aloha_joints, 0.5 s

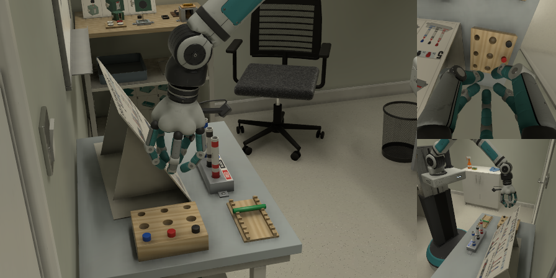R joints -16 43 89 -8 38 -42, 685 161 189, 20 -3 -98, 43 90 6, 25, tips 0 -21 146, 26 -8 146, 12 17 145, -12 16 145, -19 -6 145. Torso joints 774. Base. Camera 490 1110 714, 11 -89 -44, -99 -11 -3
[-0.284, 0.743, 1.550, -0.138, 0.666, -0.739, 0.16, 0.000, -0.021, 0.146, 0.026, -0.008, 0.146, 0.012, 0.017, 0.145, -0.012, 0.016, 0.145, -0.019, -0.006, 0.145, 0.774, 0.000, 0.000, 0.000]

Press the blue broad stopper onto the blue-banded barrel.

[-0.318, 1.111, 0.983, -0.005, 1.042, -0.603, 0.19, 0.000, -0.024, 0.146, 0.022, -0.007, 0.147, 0.013, 0.019, 0.146, -0.014, 0.018, 0.147, -0.023, -0.007, 0.147, 0.774, 0.000, 0.000, 0.000]
